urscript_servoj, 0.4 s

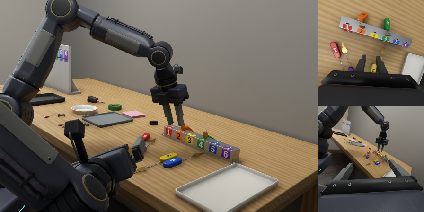R joints 8 33 2 101 64 81 21, 450 -47 151, -8 99 -7, 90 10 43, 110. L joints 8 20 -2 87 -31 56 65, 526 383 102, 25 17 -95, 88 -45 16, 30. Torso joints 373. Camera 626 -637 405, -15 96 -24, 98 17 6
servoj([0.1428, 0.5798, 0.0302, 1.7659, 1.1205, 1.4068, 0.3714]) # right
rq_move(0) # right
servoj([0.1452, 0.3445, -0.0309, 1.5137, -0.5385, 0.9755, 1.1364]) # left
rq_move(185) # left
set_torso([0.373])

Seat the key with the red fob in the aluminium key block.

servoj([0.1424, 0.5803, 0.0302, 1.7654, 1.1207, 1.4059, 0.3719]) # right
servoj([0.3921, 0.3118, 0.0162, 1.4936, -0.0278, 1.2743, 0.8994]) # left
